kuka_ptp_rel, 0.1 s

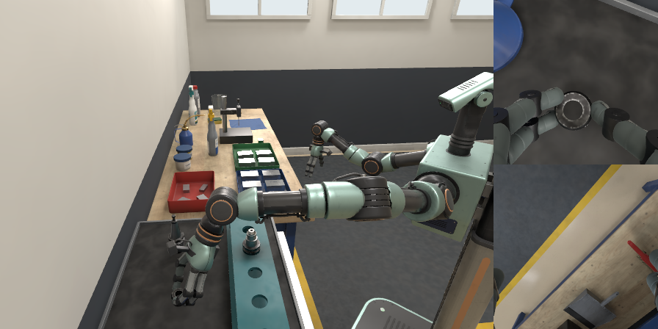R joints 57 0 58 0 -116 -90, 656 -237 842, 0 0 -100, 0 100 0, 126, tips 0 -75 146, 12 74 147, -12 74 147. L joints -29 117 45 -67 60 -58, 446 851 1023, 20 46 -87, 92 -40 0, 24, tips 0 21 145, 12 -19 146, -12 -22 146. Torso joints 567. Camera 14 1132 1594, 57 -69 -44, -77 -64 0

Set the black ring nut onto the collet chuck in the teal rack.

R: PTP_REL {A1 0.03, A2 0.00, A3 -0.07, A4 0.01, A5 0.04, A6 0.00}
L: PTP_REL {A1 5.09, A2 -0.31, A3 4.55, A4 -5.36, A5 3.68, A6 5.92}
L: GRIP(9.3)
L: SET_thumb({thumb_x 0.0, thumb_y -2.2, thumb_z -1.1})
L: SET_index({index_x 0.0, index_y 2.1, index_z -0.5})
L: SET_middle({middle_x 0.0, middle_y 2.4, middle_z -1.5})
